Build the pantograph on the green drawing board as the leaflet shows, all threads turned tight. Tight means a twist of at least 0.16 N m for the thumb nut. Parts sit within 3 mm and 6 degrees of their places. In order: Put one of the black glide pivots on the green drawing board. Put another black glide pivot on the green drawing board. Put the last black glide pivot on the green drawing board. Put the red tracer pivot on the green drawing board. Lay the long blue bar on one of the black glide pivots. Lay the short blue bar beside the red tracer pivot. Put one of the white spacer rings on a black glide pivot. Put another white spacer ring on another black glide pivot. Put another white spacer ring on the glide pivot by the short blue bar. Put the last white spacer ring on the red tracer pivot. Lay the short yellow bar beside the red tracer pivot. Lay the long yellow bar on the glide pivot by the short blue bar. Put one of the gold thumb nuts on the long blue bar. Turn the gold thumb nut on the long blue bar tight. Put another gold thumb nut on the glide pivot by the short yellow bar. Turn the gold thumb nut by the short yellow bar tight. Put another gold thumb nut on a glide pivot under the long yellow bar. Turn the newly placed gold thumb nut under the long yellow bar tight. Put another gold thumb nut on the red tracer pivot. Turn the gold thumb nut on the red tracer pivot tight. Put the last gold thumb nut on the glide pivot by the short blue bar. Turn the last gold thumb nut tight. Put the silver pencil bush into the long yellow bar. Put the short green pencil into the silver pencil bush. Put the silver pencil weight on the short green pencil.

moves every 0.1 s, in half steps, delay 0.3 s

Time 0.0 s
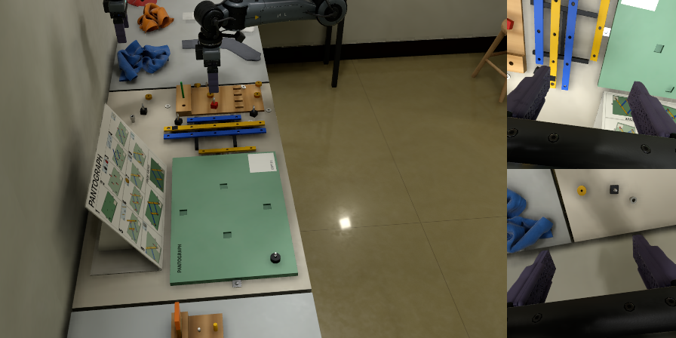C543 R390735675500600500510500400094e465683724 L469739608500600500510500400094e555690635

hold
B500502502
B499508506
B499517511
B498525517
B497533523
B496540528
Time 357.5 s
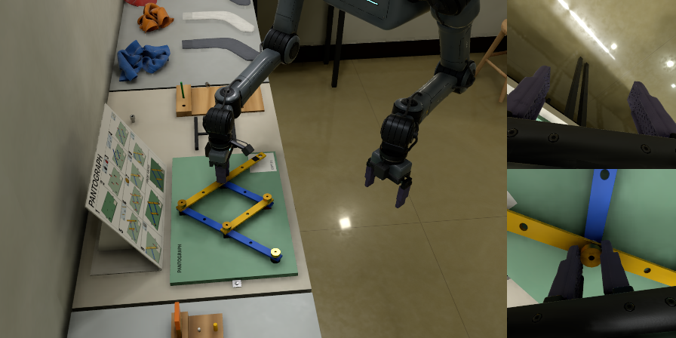C543 R477793559500600500467500406024e522722635 L588766514500600500565500424094e643717586

R500502500500608502500
R500502500500608502500
R500502500500608500500
R500502500500606500500e506496481
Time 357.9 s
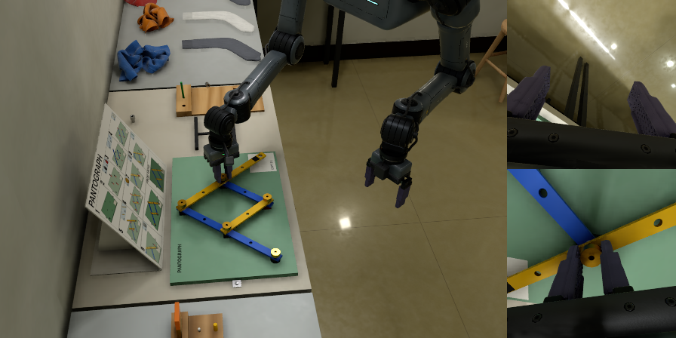C543 R477793559500600500408500461024e526723633 L588766514500600500565500424094e643717586

R500502500500606500500
R500502500500608500500
R500502500502606500500e507490471
R500502500500582500500e502496486
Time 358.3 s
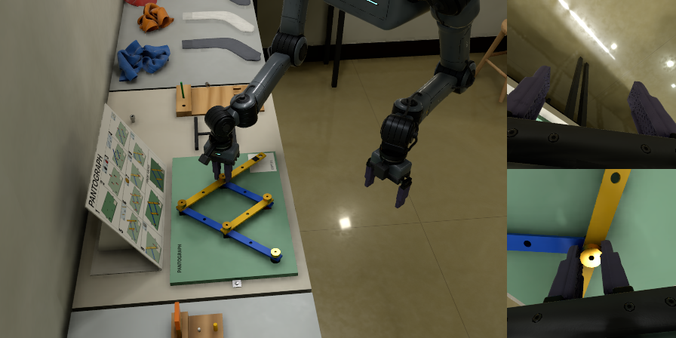C543 R477793559500600500409500542024e528722630 L588766514500600500565500424094e643717586

R500502500500538500500
hold
hold
hold
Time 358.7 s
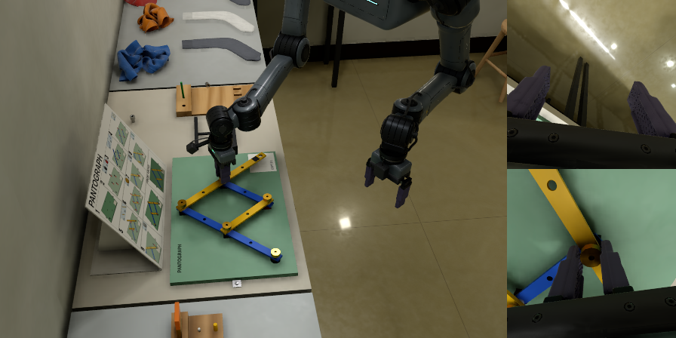C543 R477793559500600500457500590024e529721624 L588766514500600500565500424094e643717586

R500502500500498500510
hold
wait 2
R500500500500474500500
R500498500500432500500e500500504
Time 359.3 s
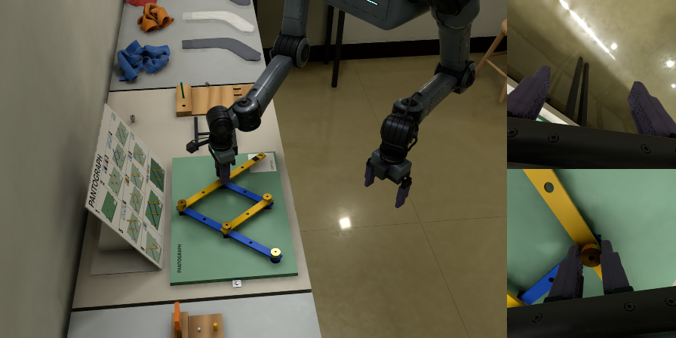C543 R477793559500600500458500591030e529721624 L588766514500600500565500424094e643717586

R498498500500406500500
R500500498500398500500
R500502502500396500500
R500500500498398500500
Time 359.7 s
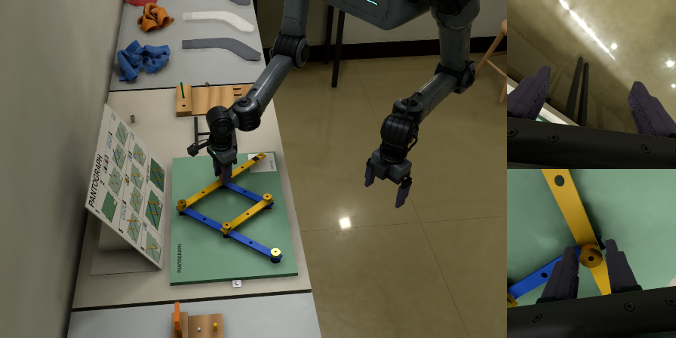C543 R477793559500600501437499578034e529721625 L588766514500600500565500424094e643717586

R500498498500398498500
R500500500500398498500
R498500500498398500500
R500500502500398500500
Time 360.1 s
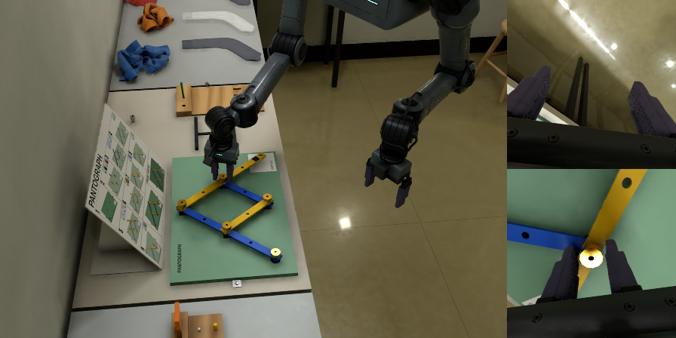C543 R477793559499600500400499509034e527722630 L588766514500600500565500424094e643717586

R500500500500398500500
R500500498500398498500
R500500500500398498500
R500500500500398500500e478498505
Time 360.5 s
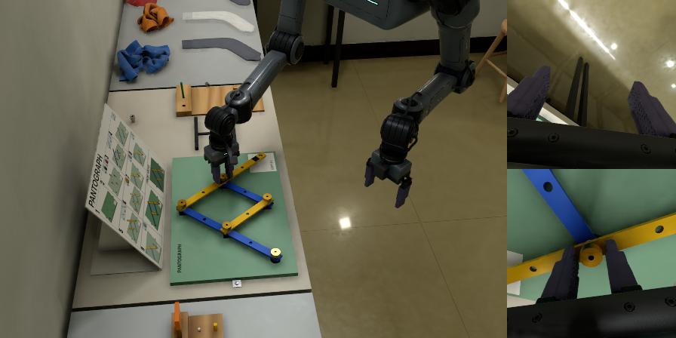C543 R477793559500600500424500435034e525723634 L588766514500600500565500424094e643717586

R500500500500398500500
R498500500500398498500
R500500500500398498500
R500500500500398500500
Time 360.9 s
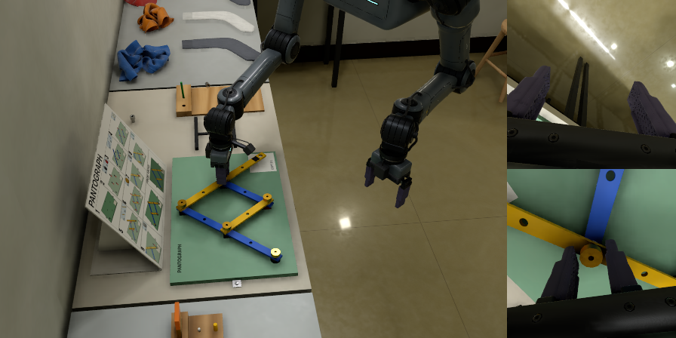C543 R477793559499600500494500400034e522722635 L588766514500600500565500424094e643717586

R500500500500398500500e459488493
R500500500500398498500
R498498498500398498500
R500498498500398500500
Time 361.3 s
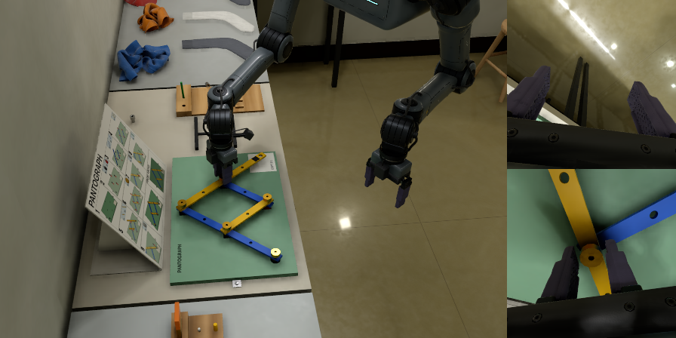C543 R477793559499600500568500427034e516721635 L588766514500600500565500424094e643717586

R500500500500398500500
R500500502502398500500
R500500500502398500500
R500500498500398498500
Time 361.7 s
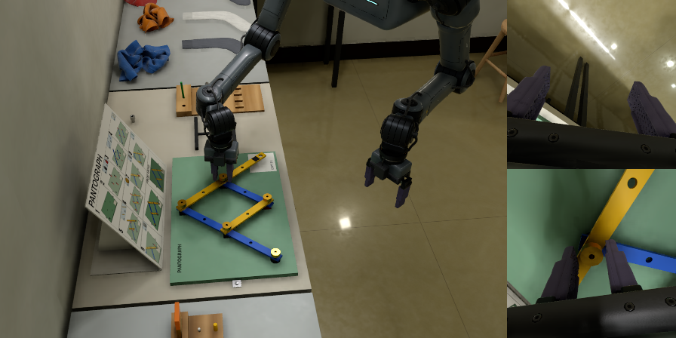C543 R477793559500600499600500497034e506718634 L588766514500600500565500424094e643717586

R500500500500398498500
R500500500500398500500
R500500500500398500500
R500498500500398500500
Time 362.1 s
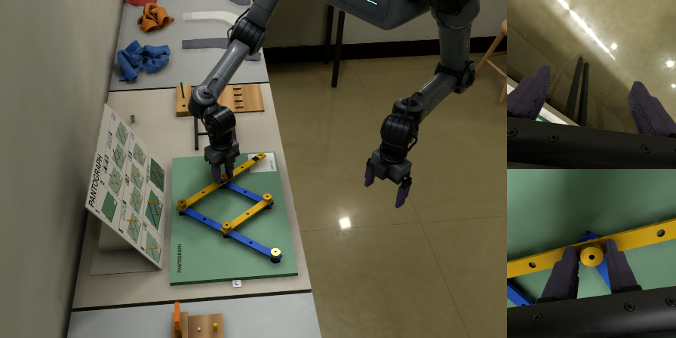C543 R477793559500600500571500570034e495712632 L588766514500600500565500424094e643717586

R498498500500398500500
R500500500500398500500
R500500500500398500500
R502500500500398498500
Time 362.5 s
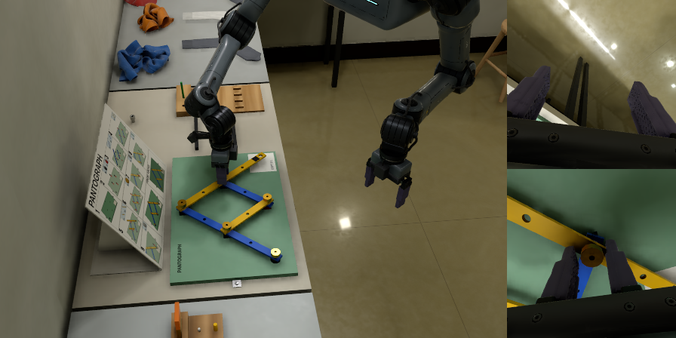C543 R477793559500600500500500600034e487707631 L588766514500600500565500424094e643717586

R500500500500420500500
R498500500500462500500
hold
hold
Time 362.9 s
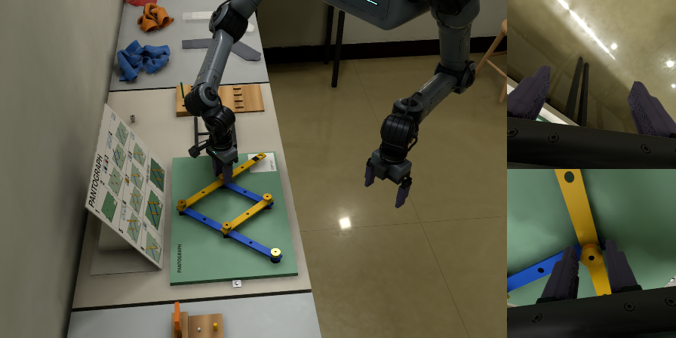C543 R477793559500600500428500570034e481701629 L588766514500600500565500424094e643717586

R502498498
R502498498500502500465
R500500500
R500500500500500500500
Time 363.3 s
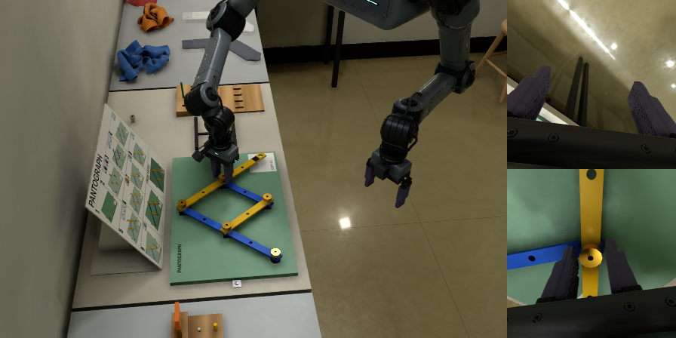C543 R477793559500600500418500557034e480700629 L588766514500600500565500424094e643717586

R500500500
hold
hold
hold
hold
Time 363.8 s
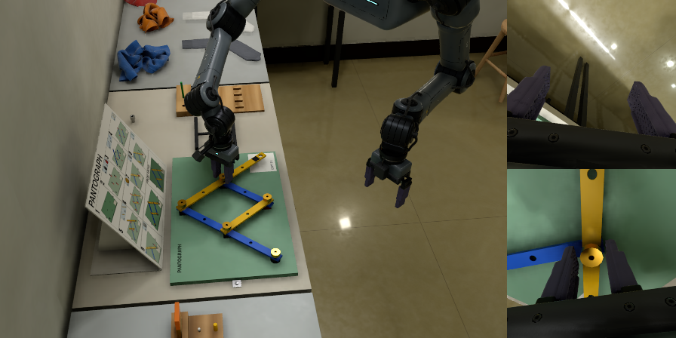C543 R477793559500600500418500557034e480700629 L588766514500600500565500424094e643717586

R500500500500524500500
R500500500500566500500
R500500500500594500500
R500500500500600500500
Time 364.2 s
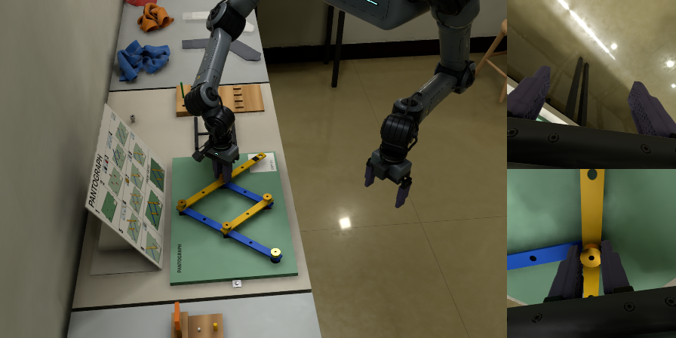C543 R477793559500600500419500559024e480700629 L588766514500600500565500424094e643717586

R500500500500600500500
R500500500500602500500
R500500500500602500500
R500502500500602500500e535526506
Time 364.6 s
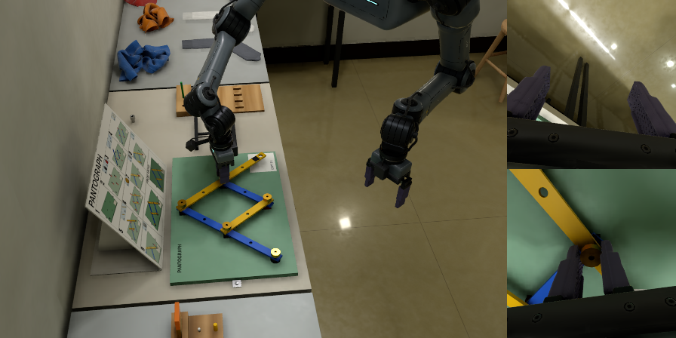C543 R477793559500600500477500597024e484704630 L588766514500600500565500424094e643717586

R500502500500602500500
R500500498500602500500
R500500498500602500500
R500500498500602500500
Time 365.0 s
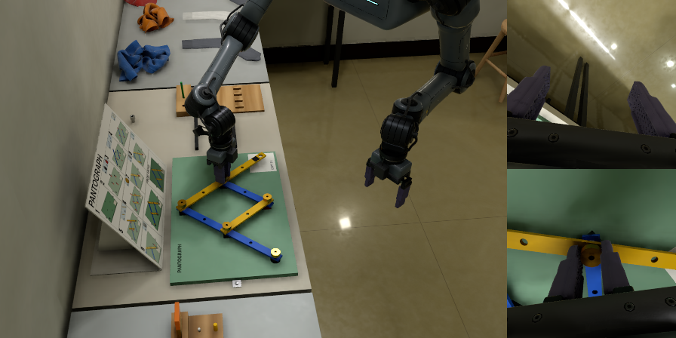C543 R477793559500600500553500585024e490709631 L588766514500600500565500424094e643717586

R500500498498602500500
R500502498498602500500
R500502498500602500500
R500500498500600502500
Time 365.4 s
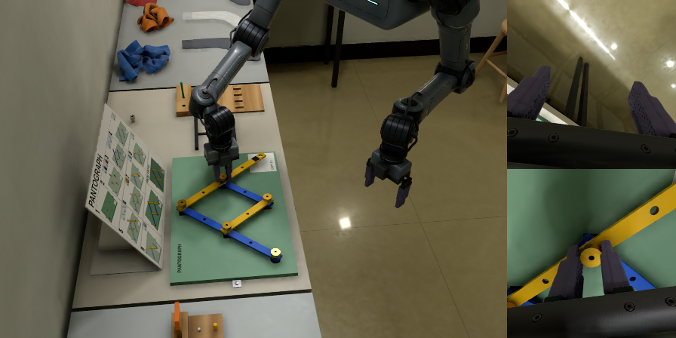C543 R477793559500600501598499522024e499714632 L588766514500600500565500424094e643717586

R500502498498602502500
R500502498498602500500
R500502498498600500500
R500502498500600500500
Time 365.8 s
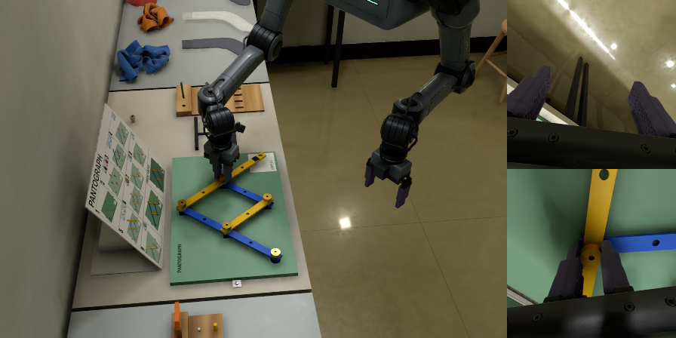C543 R477793559500600501584500446024e509719633 L588766514500600500565500424094e643717586

R500502500500602500500
R500502500500602502500
R500502500500602502500
R498502500500600502500
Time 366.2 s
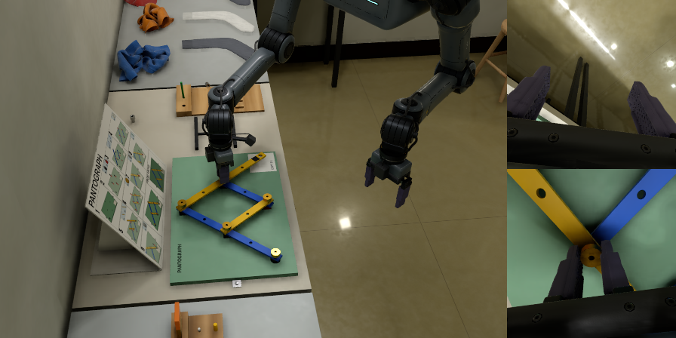C543 R477793559501600500521500402024e518722634 L588766514500600500565500424094e643717586

R498502500500600502500
R500502500500602502500
R500502500500602500500
R500502498500602500500
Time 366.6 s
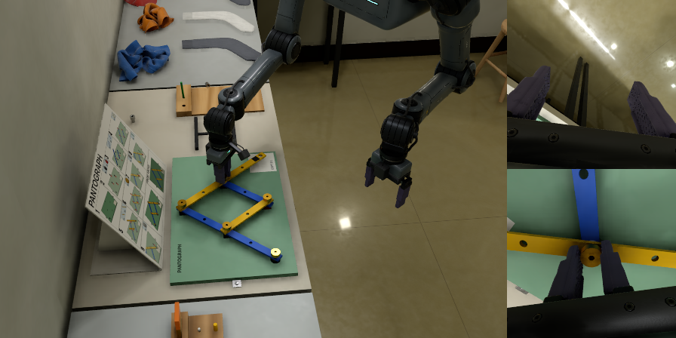C543 R477793559500600500445500417024e523723635 L588766514500600500565500424094e643717586

R500502498500602502500
R500502498500602502500e507498489
R500502500500604500500
R500500500500604500500
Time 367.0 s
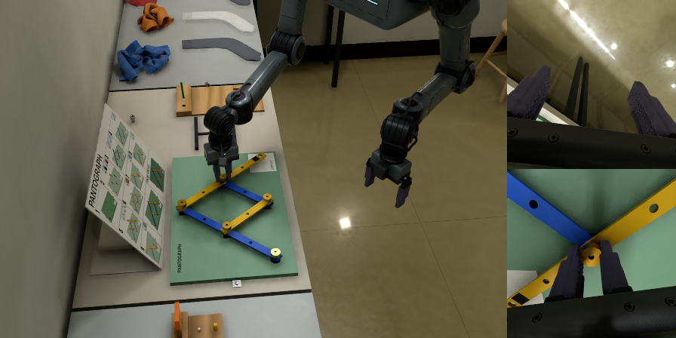C543 R477793559501600500402501480024e526723632 L588766514500600500565500424094e643717586

R500500498500580502500
R498500498500538502500
R500500500
hold
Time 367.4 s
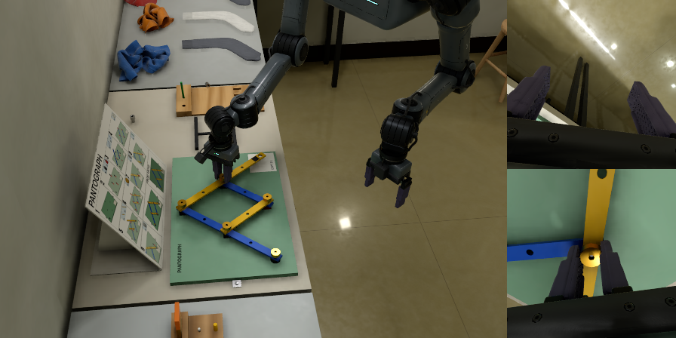C543 R477793559500600500416500553024e528722629 L588766514500600500565500424094e643717586

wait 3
R500500502
hold
hold
R500500502502502500510
hold
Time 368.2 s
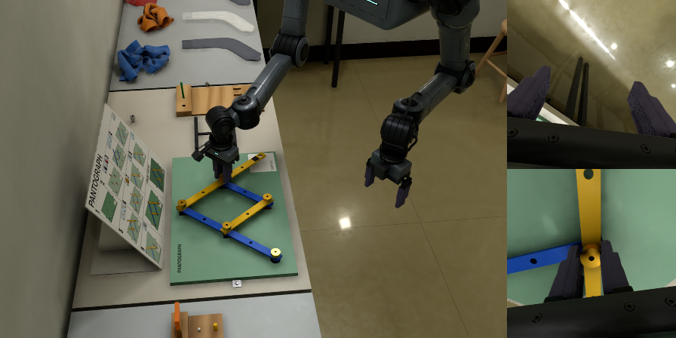C543 R477793559500600500420500560024e529721627 L588766514500600500565500424094e643717586

hold
hold
R500500500500502500500
hold
R500496500
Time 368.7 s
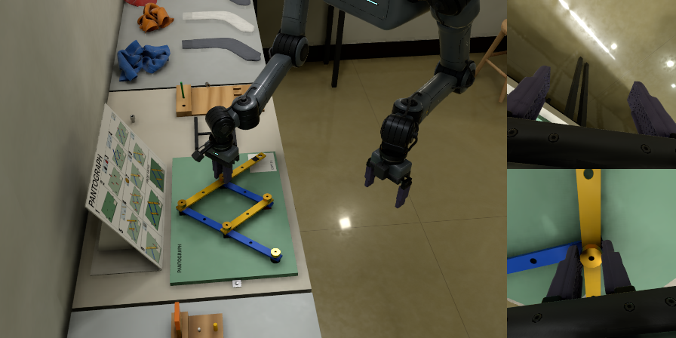C543 R477793559500600500420500560033e529721628 L588766514500600500565500424094e643717586

R498474502
R495448507500496500500
R477434523500480500500
R455436546500462498500
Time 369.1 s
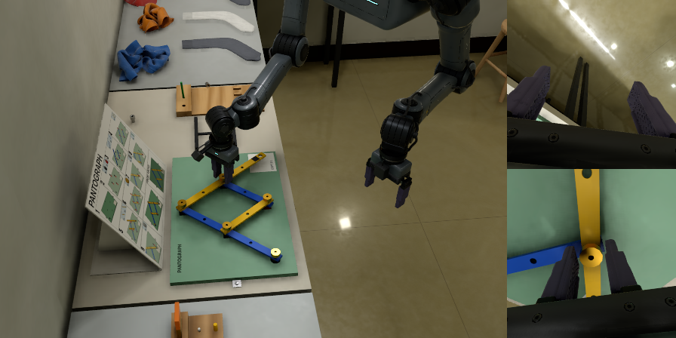C543 R477793559500600500421500561034e529721628 L588766514500600500565500424094e643717586

R437454564500450498500
R430476573502442500500
R429490575502438500500
R425496576500438500500
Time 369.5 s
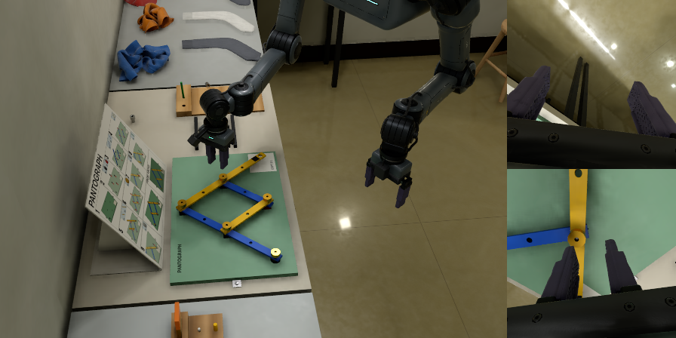C543 R472780564500600500412500548034e523723635 L588766514500600500565500424094e643717586

R425500576500438500500
R427502575500438500500
R427500575500438500500
R427500575500438500500
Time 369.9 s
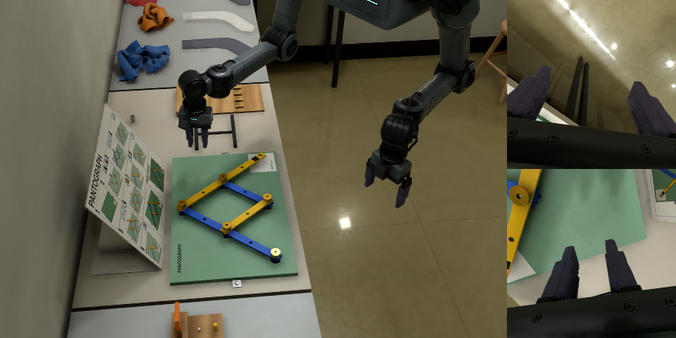C543 R455776581500600500400500504034e521723641 L588766514500600500565500424094e643717586

R425500576500438500500
R425500576500438502500
R427500575500440502500
R427498575500440500500
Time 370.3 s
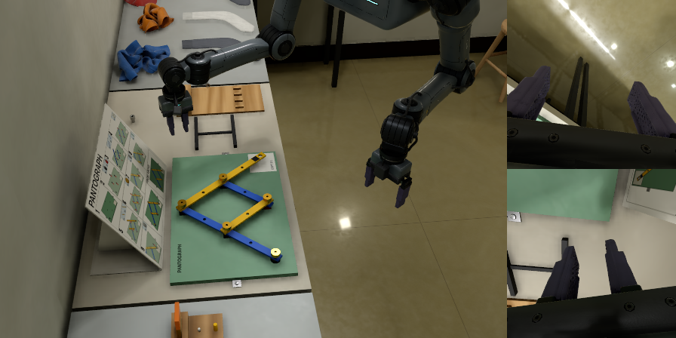C543 R439777598500600500410500457034e518723642 L588766514500600500565500424094e643717586

R425498576500438500500
R424498574500438500500
R427500575500438500500
R427500575500438502500e424462535
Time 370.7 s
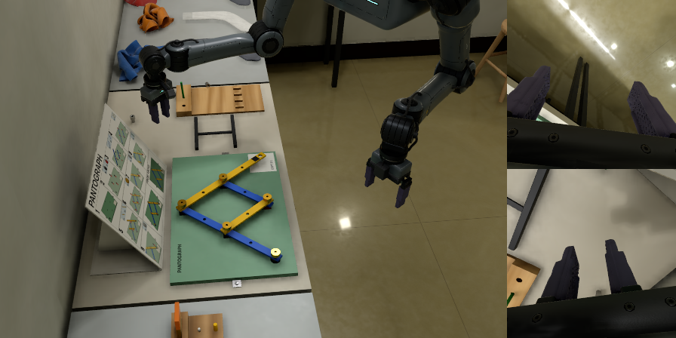C543 R422777615500600500440500420034e508720643 L588766514500600500565500424094e643717586

R428498573500440502500
R430498571500444500500
R442500557500454500500
R461498541500468502500
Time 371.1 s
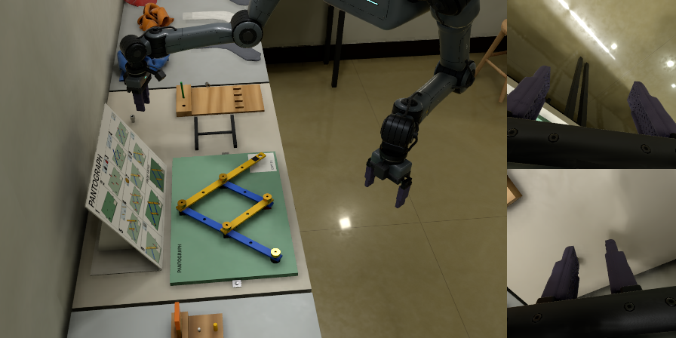C543 R405777631500600500485500401034e492713648 L588766514500600500565500424094e643717586

R482500520500484500500
R497500504500496500500
R500500498
hold
